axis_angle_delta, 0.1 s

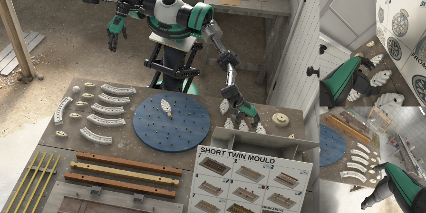R 502 -63 246, 0 0 -100, 100 0 0, 96, tips 15 -12 123, 23 106 124, 6 106 125, -10 40 66, -21 39 60. L 524 655 49, 0 0 -100, 38 -92 0, 57, tips 15 -11 124, 24 -83 126, 6 -82 125, -10 -40 66, -21 -39 59. Base. Camera 1656 787 1309, -60 -32 -73, -48 88 1

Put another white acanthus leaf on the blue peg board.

right position: 0.0 0.0 0.0; thumb: 0.0 0.0 0.0; index: -0.1 0.0 0.0; middle: -0.1 0.0 0.0; ring: 0.0 0.0 0.0; little: 0.1 -0.1 0.0
left position: 0.3 -0.1 -1.3; thumb: 0.0 0.0 0.0; index: 0.0 0.0 0.0; middle: 0.0 0.0 0.0; ring: 0.0 0.0 0.0; little: 0.0 0.0 -0.1
